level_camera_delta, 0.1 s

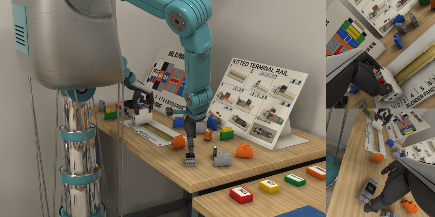R 88 515 1382, 0 100 0, 2 0 100, 61, tips 15 -5 124, 15 98 125, 6 44 74. L -83 516 1789, -1 100 2, -86 0 -50, 25, tips 15 -19 124, 15 -72 125, 6 -45 62. Base. Camera 1402, 0 27 96, 100 0 0

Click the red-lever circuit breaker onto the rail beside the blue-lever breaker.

R501500501500500500499t500500500i500500500m500500500 L500501500500500501498t500501500i500500500m500500500 B500500500
